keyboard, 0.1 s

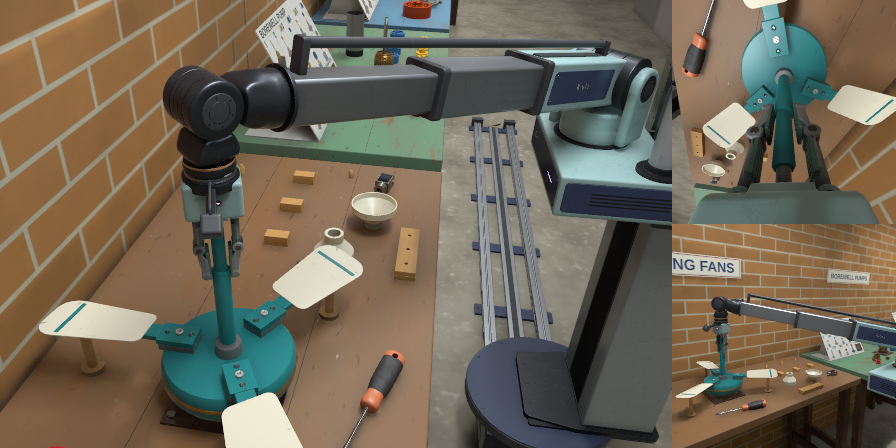R -145 491 659, 0 100 0, -98 0 -20, 23. Base. Camera 1601, 1 54 84, 100 -2 0

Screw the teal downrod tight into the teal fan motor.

> e11 x23
